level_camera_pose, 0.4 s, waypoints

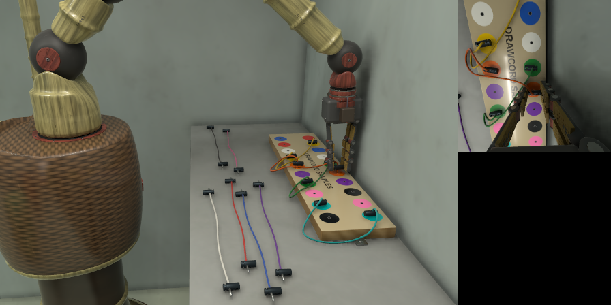R 294 420 968, 5 100 0, 99 -5 9, 28. Base. Camera 475, 0 37 93, 100 0 0
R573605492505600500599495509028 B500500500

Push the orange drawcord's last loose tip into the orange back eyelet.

R573607492504600500600496509038
